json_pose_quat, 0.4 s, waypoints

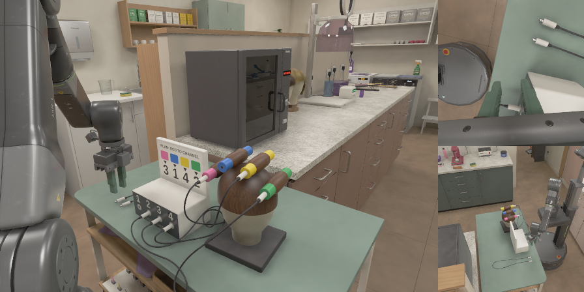R 379 372 940, -1 3 -100, 94 33 0, 28. Base. Camera 37 -359 1327, 70 63 -34, 67 -75 -3
{"arm": {"position": [0.379, 0.372, 0.940], "rotation": [0.015, -0.577, -0.817, -0.009], "gripper": 0.028}, "base": [0.000, 0.000, 0.000]}

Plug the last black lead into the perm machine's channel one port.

{"arm": {"position": [0.395, 0.412, 0.933], "rotation": [0.008, -0.296, -0.955, -0.005]}}
